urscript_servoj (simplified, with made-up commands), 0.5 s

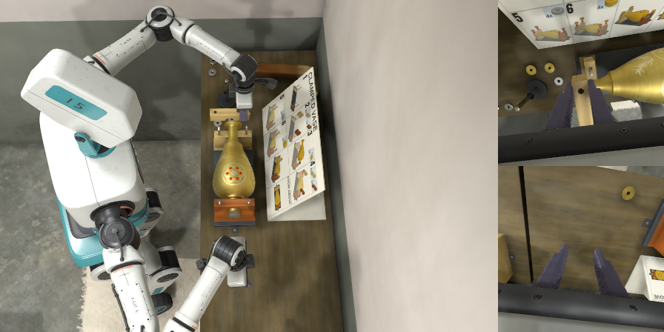R joints 92 92 -83 132 -94 90 57, 344 -390 178, 18 -6 -98, 31 95 0, 46. L joints 96 25 -90 83 -85 94 40, 510 112 189, -1 0 -100, -31 -95 0, 25. Torso joints 350. Base. Camera 199 -742 1769, 15 39 -91, 94 -34 2
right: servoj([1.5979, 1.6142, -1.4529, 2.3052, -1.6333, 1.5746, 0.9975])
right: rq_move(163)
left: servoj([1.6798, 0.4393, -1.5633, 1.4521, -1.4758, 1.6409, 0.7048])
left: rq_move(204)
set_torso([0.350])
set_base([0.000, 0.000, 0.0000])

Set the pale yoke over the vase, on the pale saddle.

right: servoj([1.5977, 1.6143, -1.4534, 2.3045, -1.6338, 1.5740, 0.9966])
left: servoj([1.6626, 0.3750, -1.5692, 1.4234, -1.4949, 1.6134, 0.7456])
left: rq_move(254)
set_base([0.000, 0.000, -0.0001])
